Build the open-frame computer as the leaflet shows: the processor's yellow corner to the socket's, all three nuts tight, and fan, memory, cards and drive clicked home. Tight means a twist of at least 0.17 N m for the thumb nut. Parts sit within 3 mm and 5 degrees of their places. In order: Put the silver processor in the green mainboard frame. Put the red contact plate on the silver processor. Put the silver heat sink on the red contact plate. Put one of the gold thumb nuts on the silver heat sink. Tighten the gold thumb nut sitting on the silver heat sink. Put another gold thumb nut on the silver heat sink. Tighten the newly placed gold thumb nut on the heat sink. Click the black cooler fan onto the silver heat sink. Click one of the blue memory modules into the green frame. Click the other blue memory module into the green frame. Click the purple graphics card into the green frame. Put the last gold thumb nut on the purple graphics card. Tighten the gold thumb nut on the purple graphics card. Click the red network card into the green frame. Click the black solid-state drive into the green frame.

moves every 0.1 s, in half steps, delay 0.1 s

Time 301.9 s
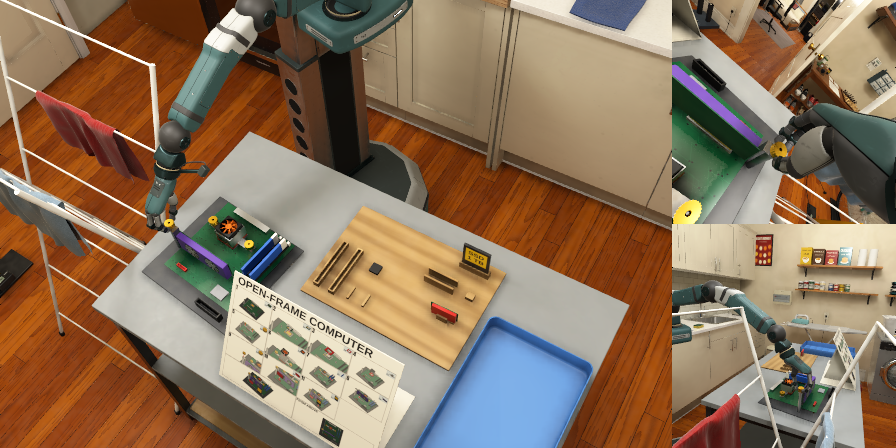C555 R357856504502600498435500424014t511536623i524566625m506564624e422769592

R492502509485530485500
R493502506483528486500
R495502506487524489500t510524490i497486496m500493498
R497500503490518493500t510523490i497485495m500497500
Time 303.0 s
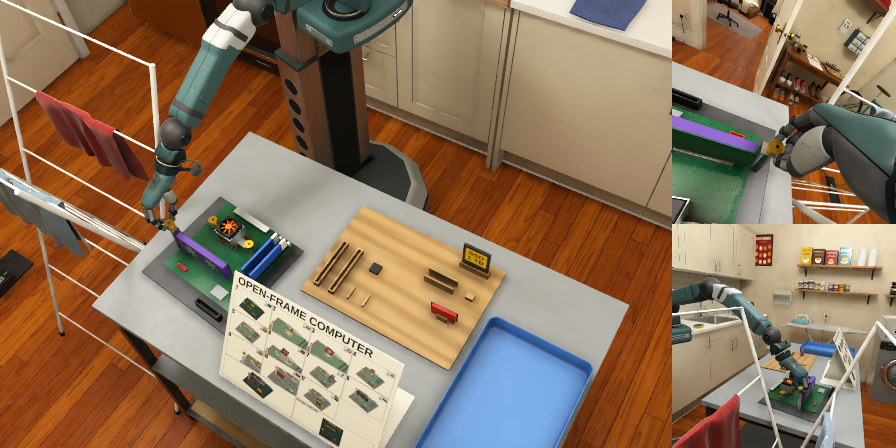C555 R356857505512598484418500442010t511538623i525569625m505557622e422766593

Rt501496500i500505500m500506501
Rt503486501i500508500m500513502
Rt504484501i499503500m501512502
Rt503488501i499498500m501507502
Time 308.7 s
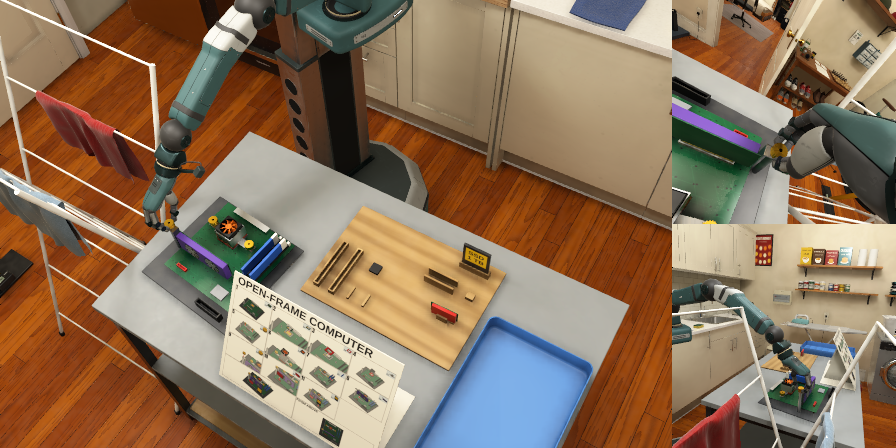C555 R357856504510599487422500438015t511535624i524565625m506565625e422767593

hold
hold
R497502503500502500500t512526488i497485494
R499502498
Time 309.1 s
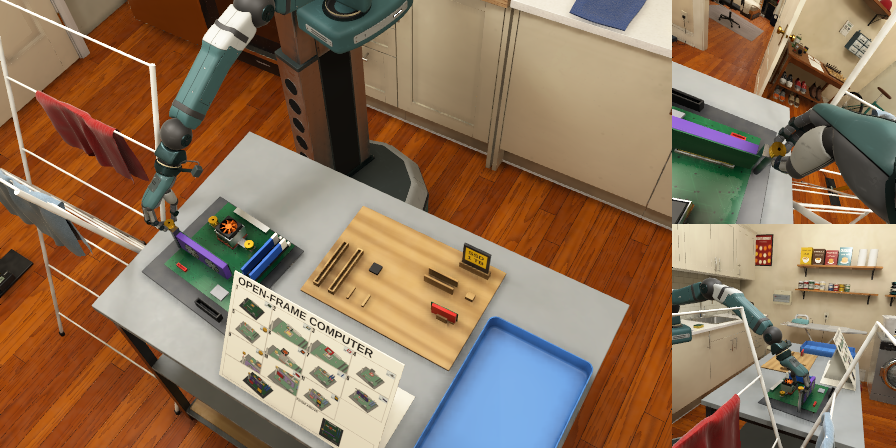C555 R356856504511598484419500441014t513535624i524566626m506562624e422766593

Ri497483494m500492496
R499500498500500500500
Rt506514496i498492498m500496499
Rt500500501i501500500m500500501
Rt500498500i500502500m500502500
Rt501497500i500504500m500504500
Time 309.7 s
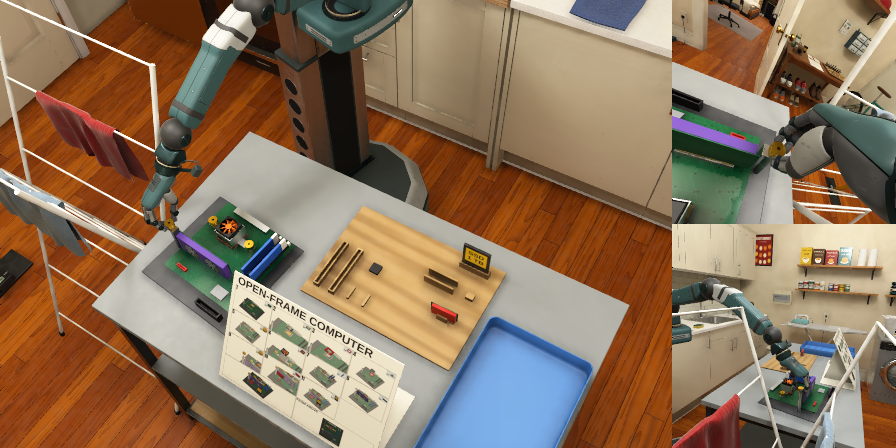C555 R356856504512598484419500442016t512534624i525567625m506563625e422766593

R502502499t501490500i499508500m500509500
Rt502488500i499506500m500510501
Rt502491500i499500500m500505501
Rt501496500
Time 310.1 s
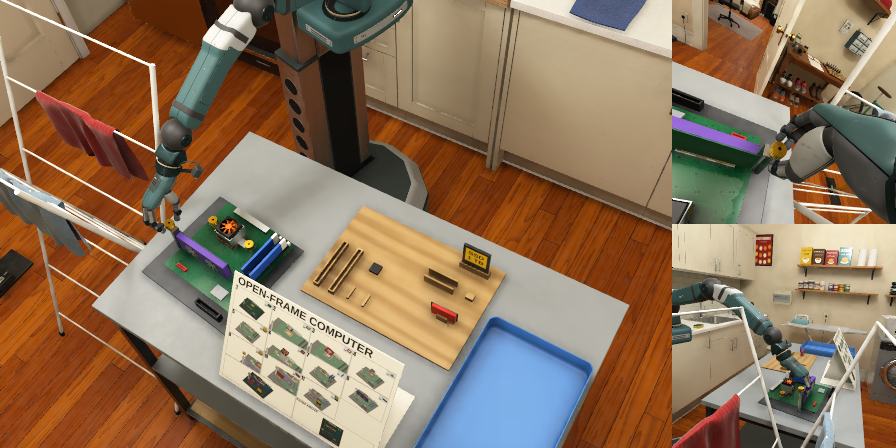C555 R357857504512598484419500442036t514522624i524574625m506573625e422766593

R498500501i500498500m500499500
hold
hold
hold
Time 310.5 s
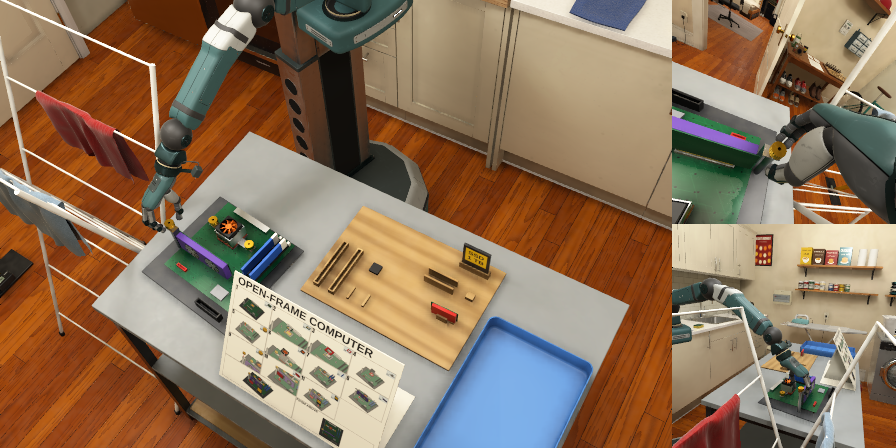C555 R356857504512598484419500442036t515521624i524572625m506572625e422767593

R502498499504492505500t501503500i500498500m500499500
R501498498507484510500t501509499i500495499m500496499
R503498497510476514500t501504500i500498500m500498500
R505500496513474515500t500498500i500501500m500500501
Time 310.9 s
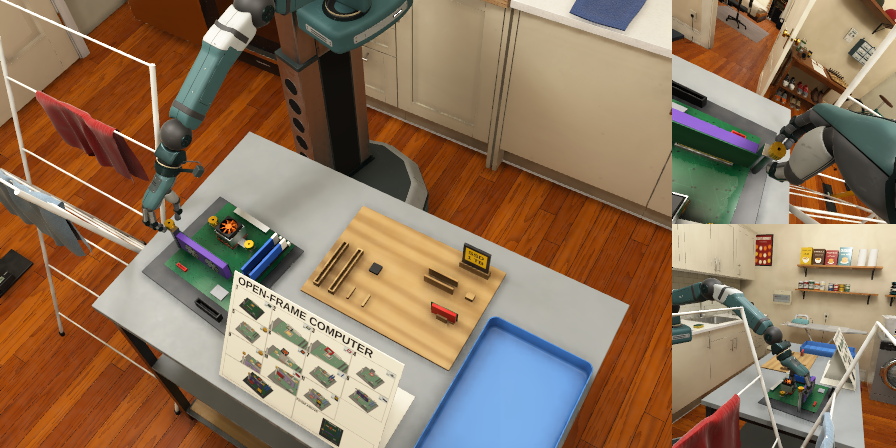C555 R356857504507599489425498434027t516527624i524569625m506569625e422767593

R505500496513472517500m500501501
R505500496513470517500m500501500
R505498496512470519500
R505498496511472518500
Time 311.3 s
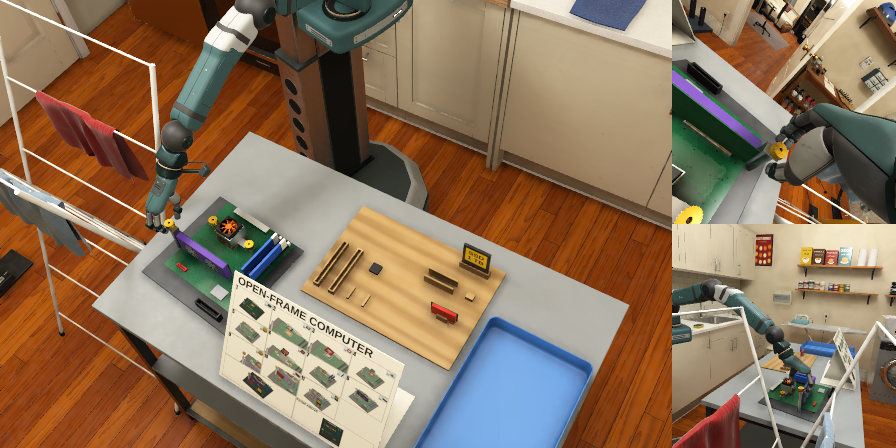C555 R357856503494600499443496418033t515523624i524571625m506571625e423767592

R504498499513472517500
R504500499513472517500
R503500497511472518500
R505500496511474518500
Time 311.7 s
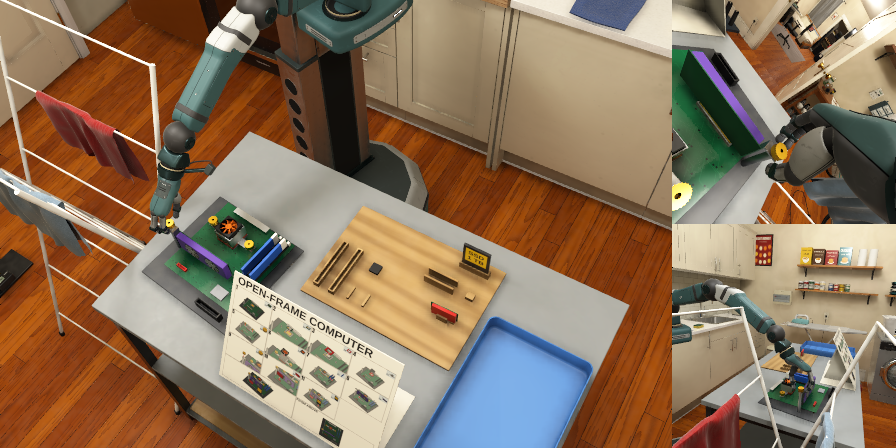C555 R357856503481598506460498408033t515523624i524571625m506571625e424767591

R504500499510478514500
R504500499507482510500
R502500499504490507500
hold
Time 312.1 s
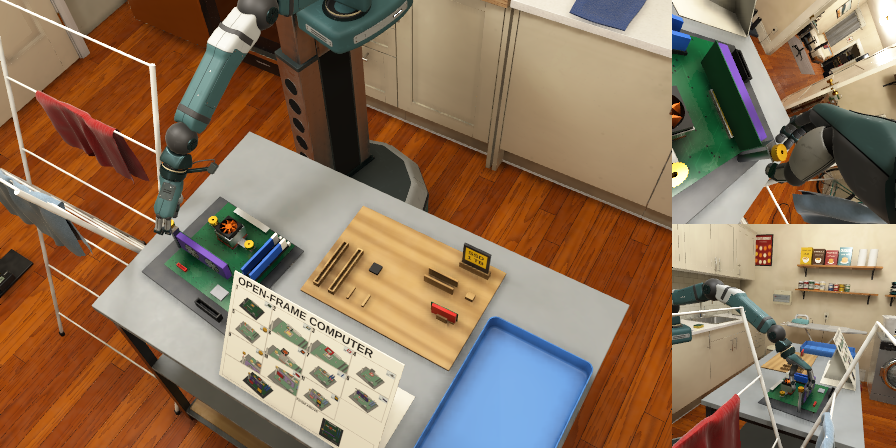C555 R357856503474596508470500405033t515523624i524571625m506571625e425767591

hold
Rt500504500i500496500m500495500
hold
Rt500504500i500495500m500495500
Rt500503500i500495500m500499500
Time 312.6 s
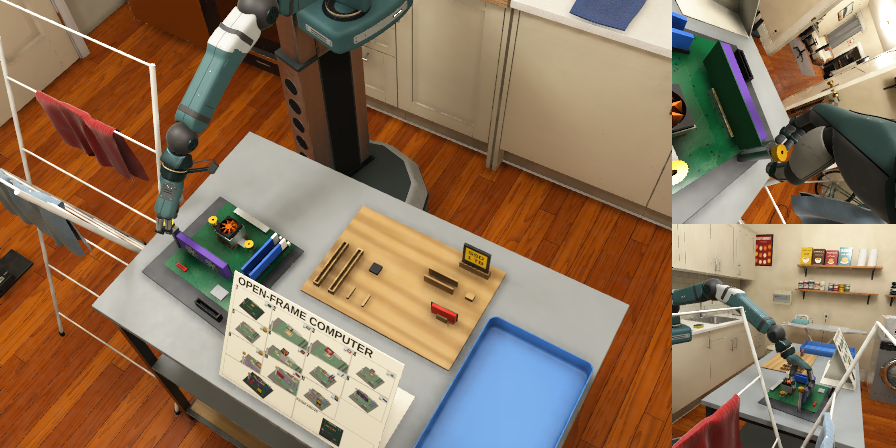C555 R357856503474596508470500405025t515526624i524567625m506567626e425767591

Rt500503500i500495500
Rt500503501i500501500
Rt500503501i500501500
Rt500504500
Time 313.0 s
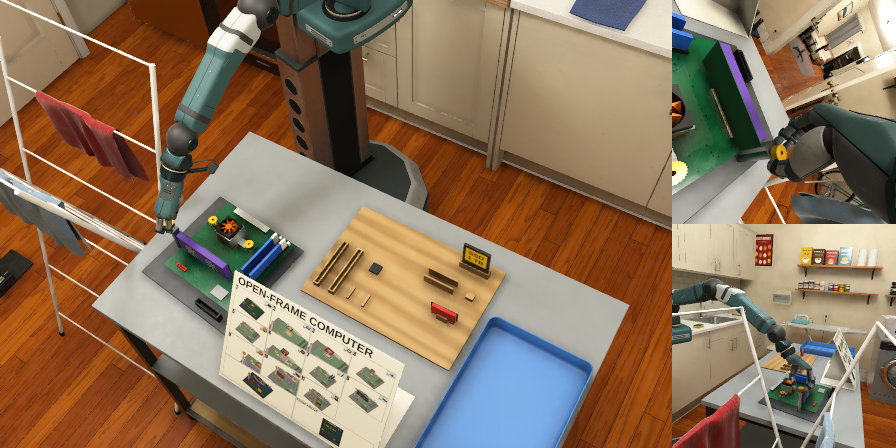C555 R357856503474596508470500405022t515529625i524566626m506567626e425767591

Rt500506500
Rt500506500
Rt500506498i499496499m500496499
Rt501517493i499490497m500490496
Rt503526488i498484495m499485494
Rt503528488i498484495m499485494
R500498500499502498500
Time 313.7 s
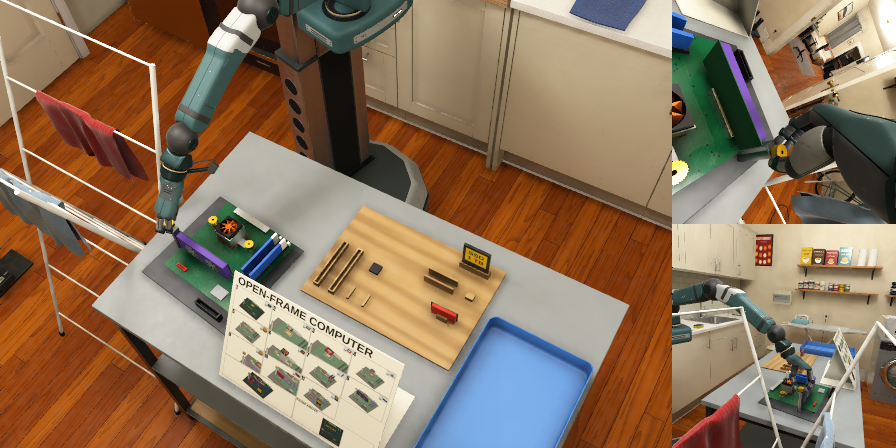C555 R357856503474596508470499405017t517534624i524566626m506565625e425767591

R500498500498508494500t501527488i498483494
R498500501497516488500
R498500501493522483500
R496500501492528479500
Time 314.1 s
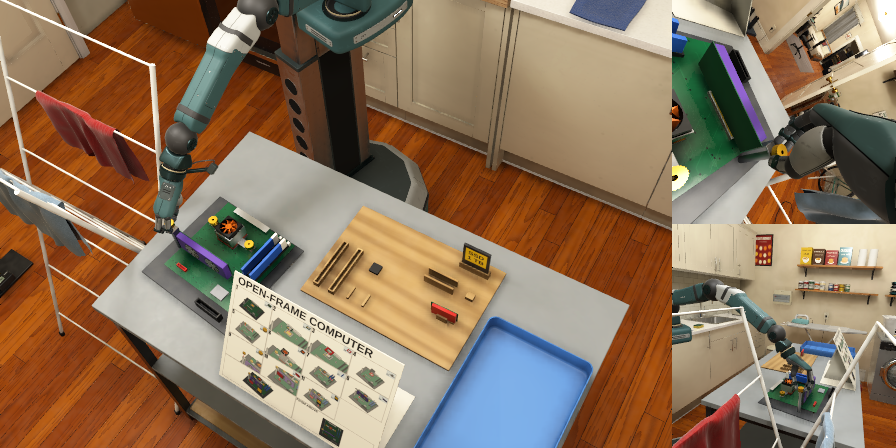C555 R357856503482598507461499408016t515534624i524565625m506565625e424768591

R496500501490530480500
R497500503490530480500i497486495
R497500503488530481500
R497500503486532481500
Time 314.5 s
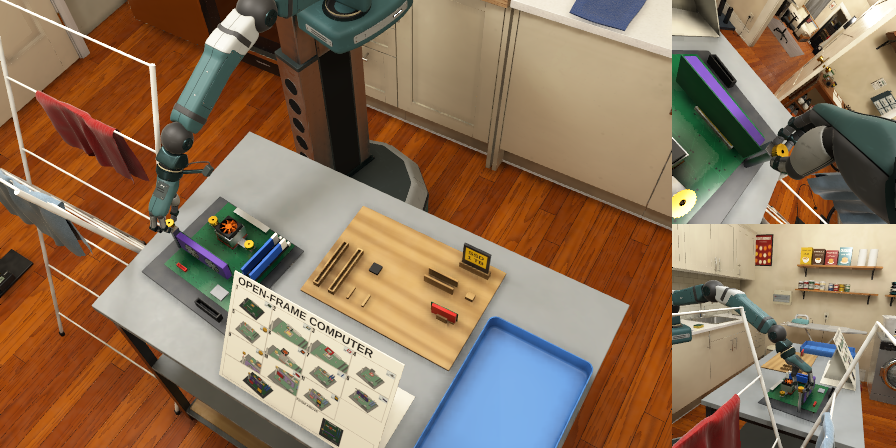C555 R357857503495600503444500417015t513534624i525563625m505566625e423769591

R495500506487532483500
R495500506485530484500t508527489
R495500506485530485500
R495500506485528485500
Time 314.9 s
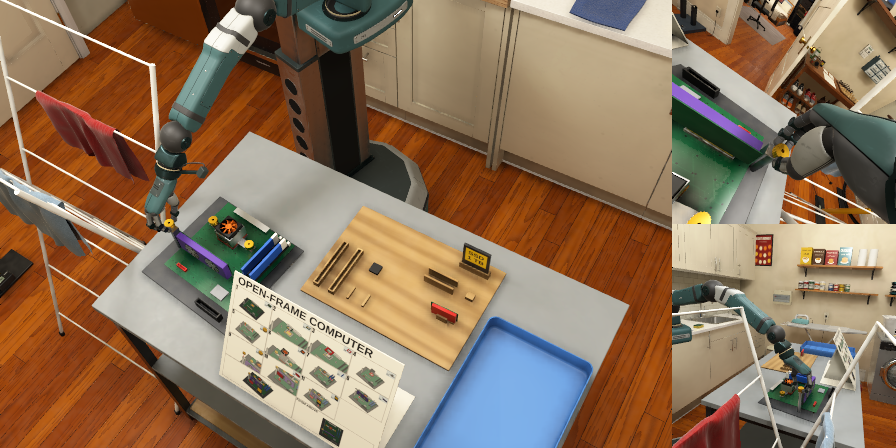C555 R357857503507599491426499433015t510535623i524563625m506566625e423768592

R495500506486524487500t511526489m500485494
R497500505489518491500
R497502505494510495500
R497502505498504499500t513527489
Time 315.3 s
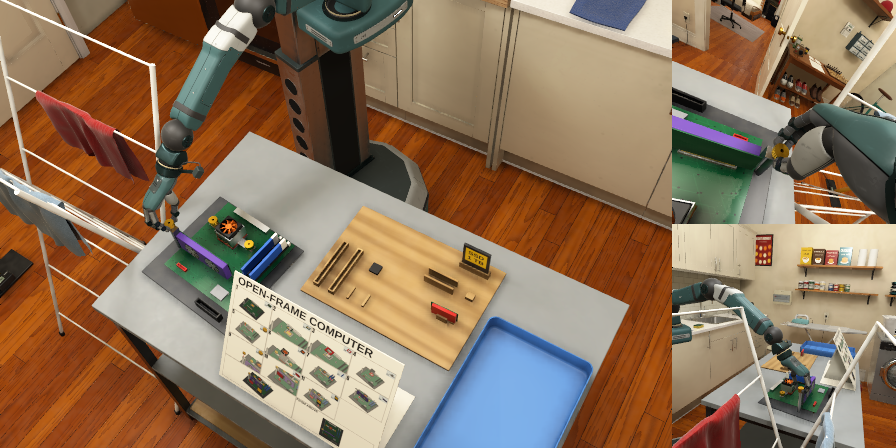C555 R357856503512598483418500442015t509535623i524563625m507566625e422766593

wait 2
R499500502t511521493i498490497m499488496
Rt504507498i499497499m500496499
Rt500499500i500501500m500501500
Rt500497500i500503500m500503500
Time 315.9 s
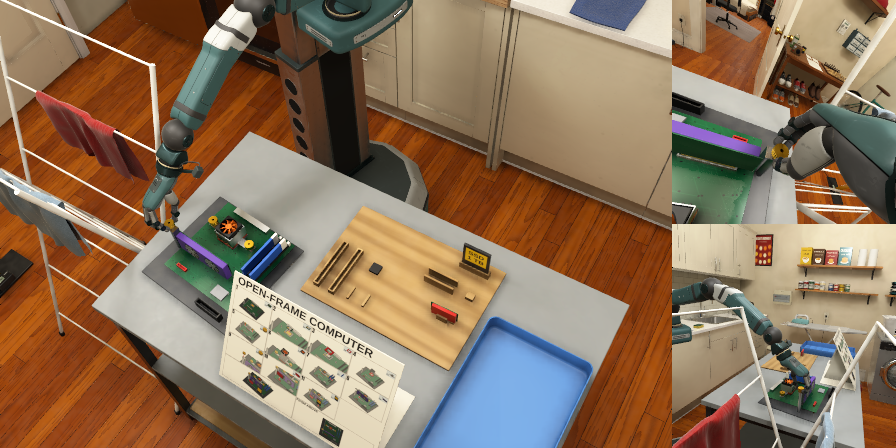C555 R357856503512598482418500443017t509534623i525564625m507568626e423766593

Rt500495500i500505500m500505500
Rt503488501i499509500m500508500
Rt505490501i499509500m500504500
R502500499i499503500m500499500
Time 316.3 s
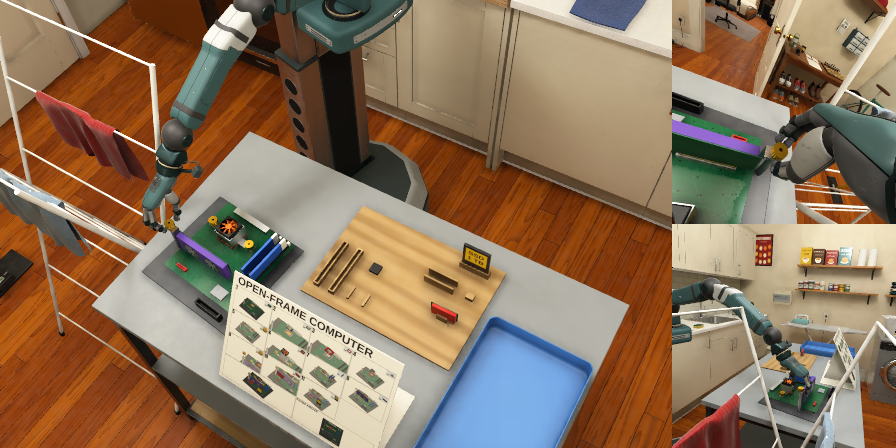C555 R357857503512598482418500443035t512524624i524573625m507575626e422766593

Rt503498500i500499500
hold
hold
R504478499
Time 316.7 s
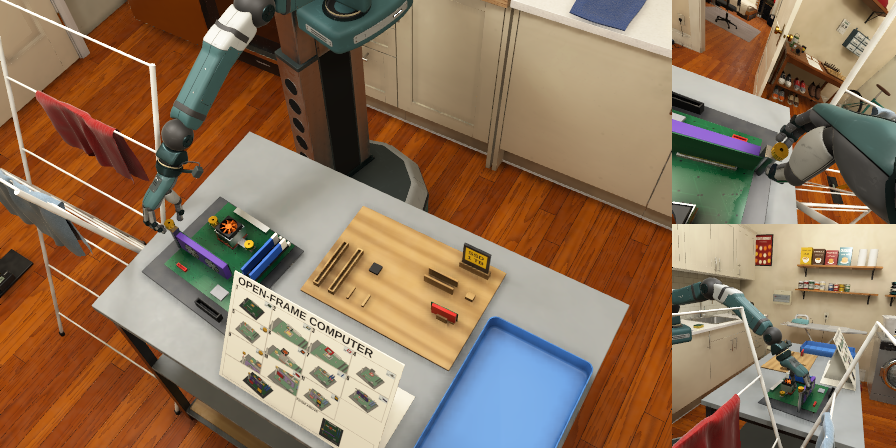C555 R357857503512598482418500443035t514522624i524572625m507572626e422766593

R512460492500496500500
R537460477501488504500
R566480460502480508500
R587492448503474510500
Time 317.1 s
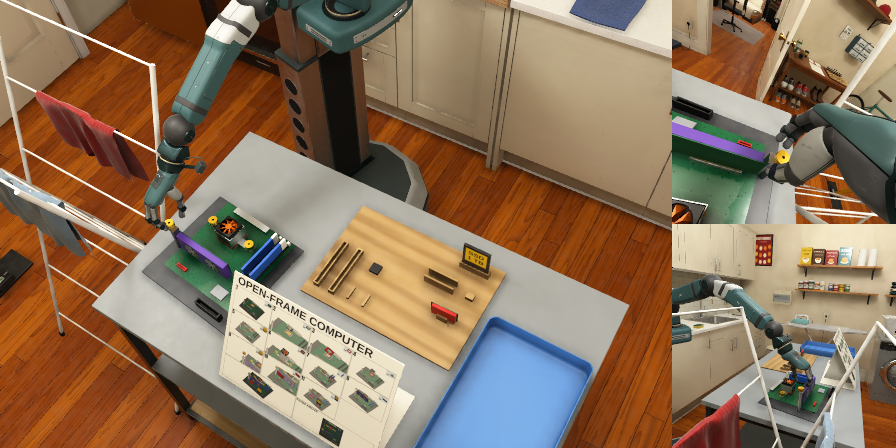C555 R364850499511598484422498437035t515522624i524572625m507572626e426761592

R600498444503472510500
R607496446503470510500
R608496450501470512500
R611496453501468512500
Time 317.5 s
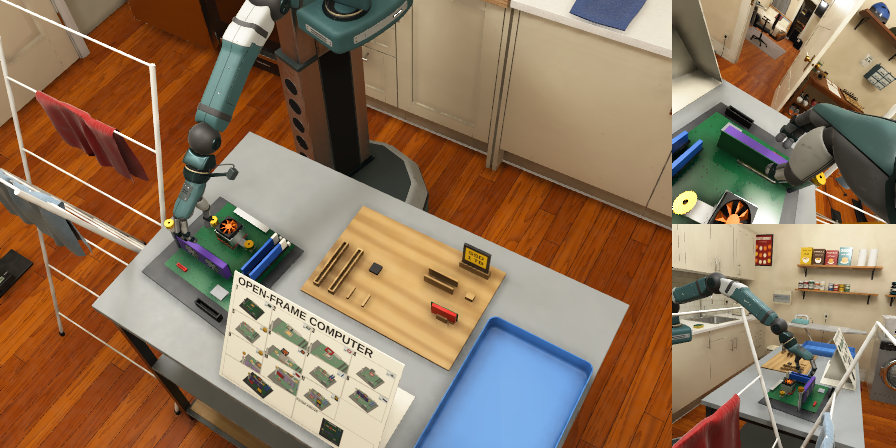C555 R384850489506599487437494422035t515522624i524572625m507572626e435759588

R614498455501468512500
R617498458501468512500
R616498462501470510500
R615498467501470510500
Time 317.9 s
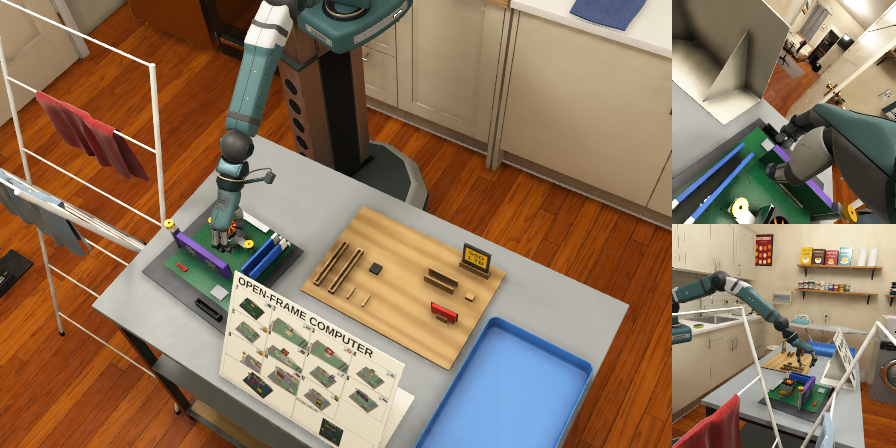C555 R410849480500599489459490409035t515522624i524572625m507572626e445756585

R618496470501470510500
R619496474499470513500
R621496478499468513500
R620498484499470513500
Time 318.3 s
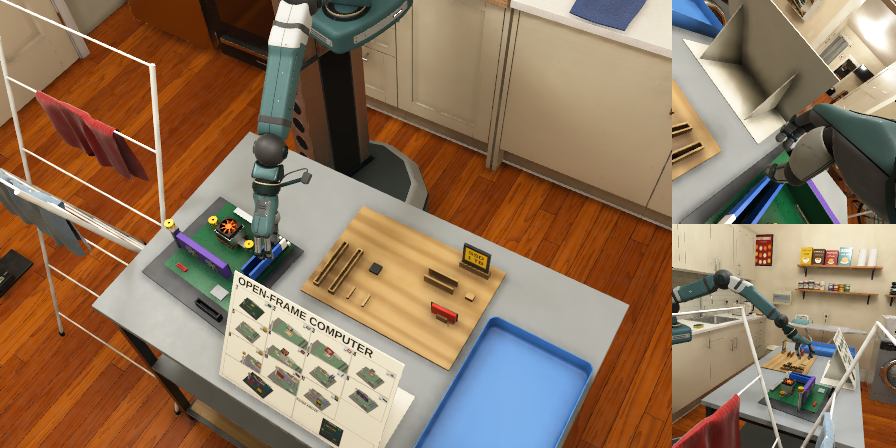C555 R430849475494599488479487403035t515522624i524572625m507572626e455753582

R619498487499470511500
R620498490497470511500
R621498494498470513500
R622498498498468513500
